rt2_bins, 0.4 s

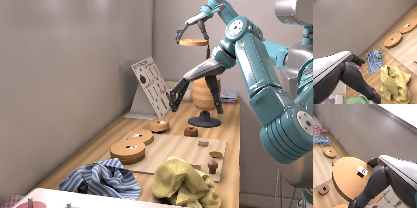R 518 -398 1172, -2 18 -98, 94 34 4, 96, tips 14 -17 120, 22 114 120, 4 111 123. L 409 320 1052, 0 0 -100, -100 0 0, 96, tips 15 12 123, 21 -106 124, 4 -106 125. Base. Camera 313 1260 1289, 21 -95 -24, -98 -22 2

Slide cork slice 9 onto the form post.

0 91 71 133 128 127 129 0 128 128 128 128 128 128 128 128 128 128 128 128 128 128 128 0 128 128 128 128 128 128 128 128 128 128 128 128
